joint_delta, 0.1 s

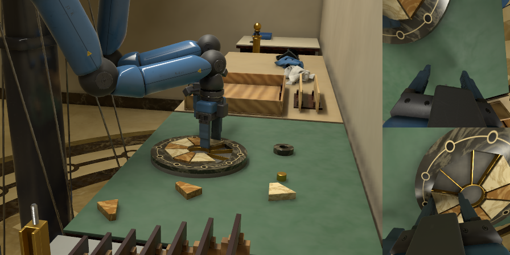R joints -49 18 81 0 -98 57, 386 135 37, 0 0 -100, -14 -99 0, 58. L joints 19 -16 123 0 -107 -135, 314 297 57, 0 0 -100, -90 44 0, 75. Torso joints 680. Base. Camera 807 -1057 487, -36 88 -31, 93 38 1

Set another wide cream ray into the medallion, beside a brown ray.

R500500499500500500515 B500500500
